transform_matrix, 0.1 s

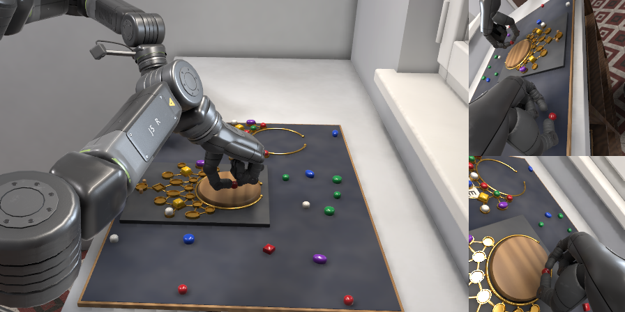R 533 5 39, 1 0 -100, 91 42 1, 1, tips 18 35 106, 18 57 108, 7 44 63, -10 41 57, -21 41 52. L 369 231 19, 0 0 -100, -50 86 -1, 6, tips 18 -32 106, 18 -62 108, 7 -43 74, -10 -40 66, -21 -39 59. Base. Camera 556 -702 491, -3 88 -48, 100 4 1
right matrix: -0.423 0.906 0.006 0.533 0.906 0.423 0.000 0.005 -0.002 0.005 -1.000 0.039; gripper: 0.001; thumb: 0.018 0.035 0.106; index: 0.018 0.057 0.108; middle: 0.007 0.044 0.063; ring: -0.010 0.041 0.057; little: -0.021 0.041 0.052
left matrix: -0.864 -0.504 0.003 0.369 -0.504 0.864 -0.004 0.231 -0.001 -0.005 -1.000 0.019; gripper: 0.006; thumb: 0.018 -0.032 0.106; index: 0.018 -0.062 0.108; middle: 0.007 -0.043 0.074; ring: -0.010 -0.040 0.066; little: -0.021 -0.039 0.059
base: 0.000 0.000 0.000

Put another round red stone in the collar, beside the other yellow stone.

right matrix: -0.454 0.891 -0.004 0.482 0.891 0.454 -0.001 0.042 0.001 -0.004 -1.000 0.034; gripper: 0.000; thumb: 0.018 0.041 0.103; index: 0.019 0.051 0.105; middle: 0.007 0.045 0.063; ring: -0.011 0.042 0.056; little: -0.021 0.042 0.051
left matrix: -0.867 -0.499 -0.002 0.370 -0.499 0.867 0.001 0.231 0.001 0.002 -1.000 0.019; index: 0.018 -0.063 0.108; ring: -0.010 -0.040 0.065
